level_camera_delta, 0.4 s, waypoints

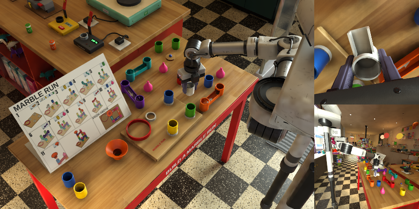R 143 1075 1058, 0 100 1, 91 0 42, 41. Base. Camera 1145, 0 74 67, 100 0 0

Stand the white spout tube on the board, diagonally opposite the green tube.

R460440470499433500491 B500500500
